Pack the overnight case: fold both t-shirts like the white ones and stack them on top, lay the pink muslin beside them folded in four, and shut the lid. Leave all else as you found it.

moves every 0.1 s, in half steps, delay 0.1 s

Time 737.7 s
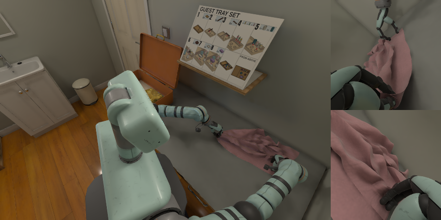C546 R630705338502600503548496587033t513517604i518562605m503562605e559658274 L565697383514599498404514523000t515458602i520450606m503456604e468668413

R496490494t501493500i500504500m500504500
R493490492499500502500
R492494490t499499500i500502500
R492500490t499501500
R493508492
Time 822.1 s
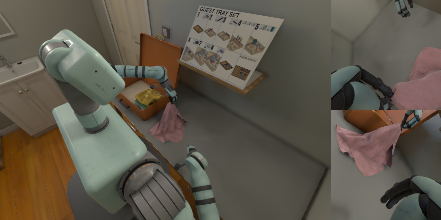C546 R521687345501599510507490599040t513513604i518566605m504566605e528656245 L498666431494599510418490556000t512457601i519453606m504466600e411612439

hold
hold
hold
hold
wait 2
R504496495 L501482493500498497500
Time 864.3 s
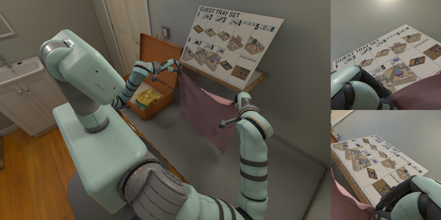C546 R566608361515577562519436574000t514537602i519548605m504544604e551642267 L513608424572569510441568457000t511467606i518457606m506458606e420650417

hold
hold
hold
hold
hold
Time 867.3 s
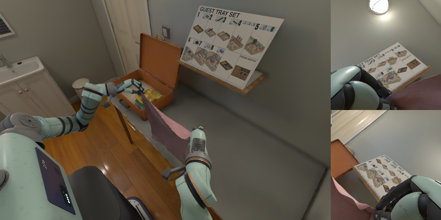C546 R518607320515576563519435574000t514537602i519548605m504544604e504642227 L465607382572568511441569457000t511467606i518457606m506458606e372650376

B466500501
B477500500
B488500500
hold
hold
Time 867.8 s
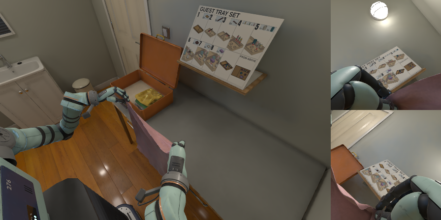C546 R505607309515576563518435574000t514537602i519548605m504544604e492642216 L451607371572568511441569457000t511467606i518457606m506458606e360650365

hold
hold
hold
hold
hold
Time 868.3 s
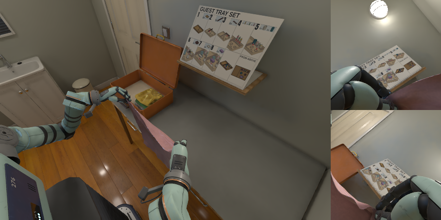C546 R506608310515577563519436574000t514537602i519548605m504544604e492642216 L453608372572569511441568457000t511467606i518457606m506458606e360650365

hold
hold
hold
hold
hold
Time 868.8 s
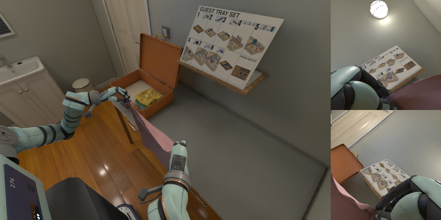C546 R506608310515577563519436574000t514537602i519548605m504544604e492642216 L453608372572569511441568457000t511467606i518457606m506458606e360650365

hold
hold
hold
hold
hold
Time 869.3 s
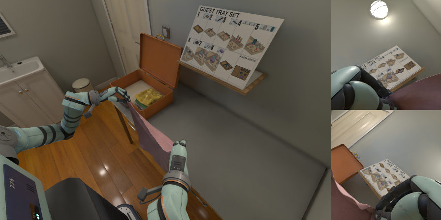C546 R506608310515577563518436574000t514537602i519548605m504544604e492642216 L452608372572569511441568457000t511467606i518457606m506458606e360650365

hold
hold
hold
hold
hold
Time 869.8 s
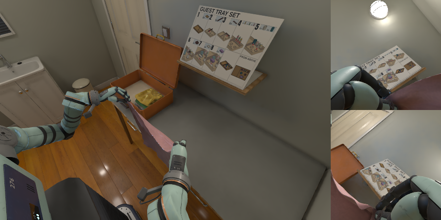C546 R506608310515577563518436574000t514537602i519548605m504544604e492642216 L452608372572569511441569457000t511467606i518457606m506458606e360650365

hold
hold
R498514496497502500500 L497514497499500502500
R500536494497504500500 L500536497499500504500
R502556494496506502500 L500556497499502504500
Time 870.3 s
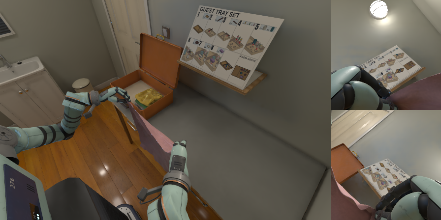C546 R506609310515577562519436575000t514537602i519548605m504544604e492643215 L452609372572569510441568457000t512467606i518457606m506458606e359651365

R505568494493506502500 L500568497498502506500
R504572495492506501500e461538487 L501574498496502507500
R504574495490508502500e457538492 L503574500496502507500
R503574497492508503500 L503574503496502507500
R501574498493506502500 L503574503498502509500
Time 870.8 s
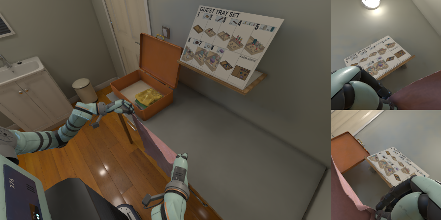C546 R508628309517581556525441577000t514537602i519547605m504544604e481653211 L453628372568573507436563456000t512467606i518457606m506458606e351657357

R503574500493504502500 L502574501499502507500
R504574501493502502500 L503574503498502506500
R507576504493500502500 L505574507498502506500
R509574505493500502500e476518500 L506574508498502506500
R509574508493500502500m500496498 L508574509498502506500
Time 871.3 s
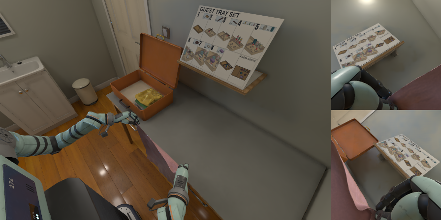C546 R509650309517585550528447580000t514537602i519547605m504544605e472659208 L455650373563578504431558456000t512467606i518457606m506458606e345661351

R511572509493500502500 L511574509498502506500
R512570511493500502500 L511572512498502506500
R514570512493500502500 L512570513498502506500
R519570514493502502500 L515568516496502507500
R522568517493502502500t501513495 L521568518498502509500
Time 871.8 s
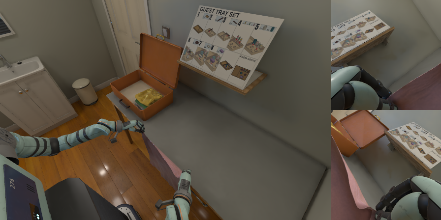C546 R513671312515588545529453583000t514536602i519547605m503544604e469662210 L458671376559581501428553456000t512467606i518457606m506458606e345662350

R526566522493500502500 L527566524498502509500
R532564528492500503500e517494541 L532564528496500507500
R536556532492500503500i498487496e520490550 L536556532496500507500
R539546534493500502500i498487495 L539546534498502506500
R545536539494500500500t501513494 L544536538499502504500
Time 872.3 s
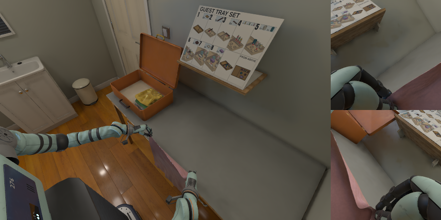C546 R522691320512592538530460587000t514536603i519547605m503544604e474659222 L467692384552585497423546456000t512467606i518457606m506458606e357657357

R548526542t501514494i498487495m500496498 L547528541499502504500
R542516534 L541516535
R530506523 L529506528
R514500512m501496498 L512498513
Rt502515493 L500496503
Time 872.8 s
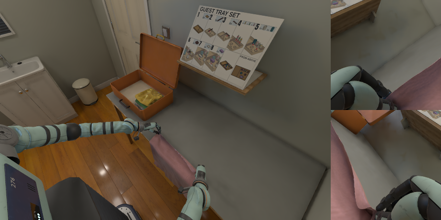C546 R533698329512593536531462587000t513536603i517547606m503543604e481654233 L478698393550586496421544456000t512467606i518457606m506458606e370649364

hold
hold
hold
hold
L500496497
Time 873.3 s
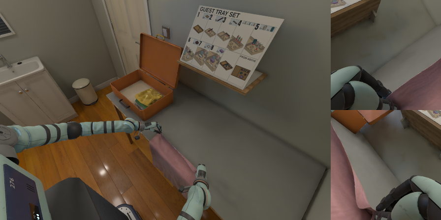C546 R533698329512592536531462587000t513536603i517547606m504543604e481653234 L478698394550586496421544456000t512467606i518457606m506458606e371649365

R501496498
hold
hold
hold
hold
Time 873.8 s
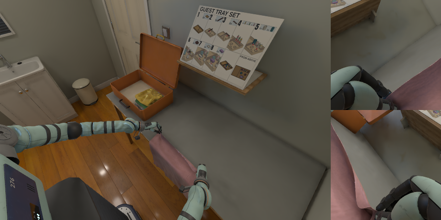C546 R533698330512592536531462587000t513536603i517547606m504543604e481653234 L478698394550586496421544456000t512467606i518457606m506458606e371649365

hold
hold
hold
hold
hold
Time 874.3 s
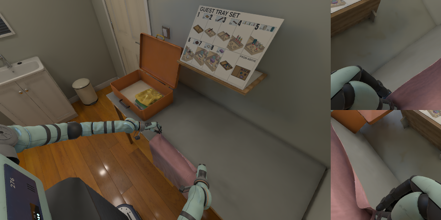C546 R533698330512592536531462587000t513536603i517547606m504543604e481653234 L478698394550586496421544456000t512467606i518457606m506458606e371649365

hold
hold
hold
hold
hold
